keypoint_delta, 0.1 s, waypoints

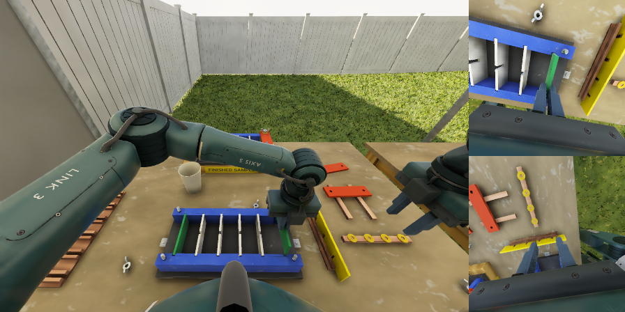R 366 317 182, 0 100 1, 0 1 -100, 36. L 136 413 222, 0 100 -1, 100 0 -1, 5. Base. Head 0 38. Camera 534, 0 62 79, 100 0 0

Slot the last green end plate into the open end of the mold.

R500500499 L500508500493500500503500500 B500500500 E502499
